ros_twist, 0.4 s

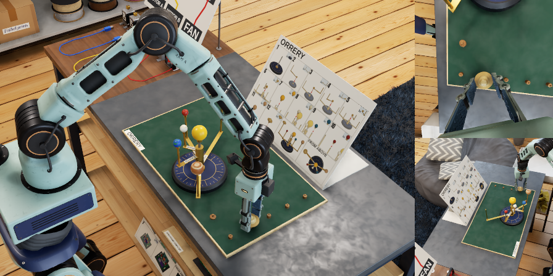R 453 -288 51, 0 -1 -100, 92 39 0, 43. Base. Camera -186 -1033 1242, 41 61 -68, 84 -55 1

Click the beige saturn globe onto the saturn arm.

twist: {linear: {x: 0.020, y: 0.042, z: 0.106}, angular: {x: 0.00, y: 0.01, z: 0.04}}
gripper: {position: 0.033}
cmd_vel: {linear: {x: 0.000, y: 0.000}, angular: {z: 0.000}}
